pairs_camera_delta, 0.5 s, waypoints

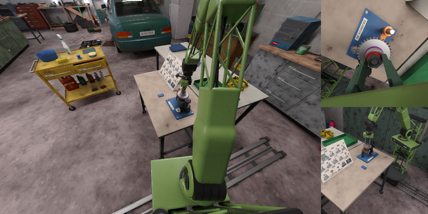R 197 -131 917, 0 65 76, 40 -70 60, 39. Base. Camera 793, 0 -65 -76

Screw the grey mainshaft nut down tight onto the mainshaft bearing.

position x=+0 y=-6 z=-8 rotation rx=+0.0 ry=+0.9 rz=+1.0 grip=+7
